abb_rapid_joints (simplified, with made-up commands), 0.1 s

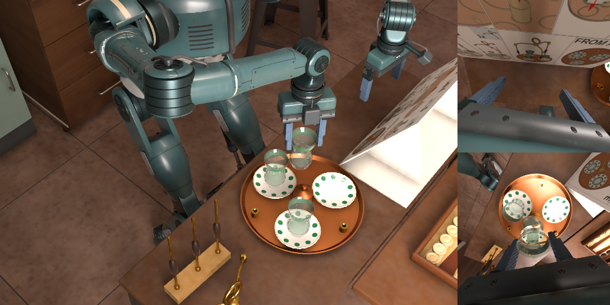R joints 110 14 -104 102 -81 82 -64, 420 -18 190, 14 -10 -98, 51 86 -1, 57. L joints 83 71 -85 121 -93 91 50, 378 302 132, -1 1 -100, 0 -100 -1, 110. Torso joints 328. Base. Camera 937 -657 1119, -49 41 -77, 64 76 -1
T_ROB_R: MoveAbsJ [110.3,14.4,-104.3,102.5,-81.4,82.4,-64.4], v10, fine, tool0;
T_ROB_R: g_MoveTo 57.5;
T_ROB_L: MoveAbsJ [83.3,70.9,-85.0,120.6,-92.7,90.6,49.5], v10, fine, tool0;
T_ROB_L: g_MoveTo 110.0;
Set_torso [328.2];
Set_base [0.0,0.0,0.0];

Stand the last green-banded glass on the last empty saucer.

T_ROB_R: MoveAbsJ [105.9,7.0,-105.6,92.1,-83.8,80.7,-66.8], v500, fine, tool0;
T_ROB_R: g_MoveTo 53.6;
T_ROB_L: MoveAbsJ [83.2,70.9,-85.0,120.6,-92.6,90.5,49.5], v10, fine, tool0;
Set_base [-0.3,0.1,0.0];
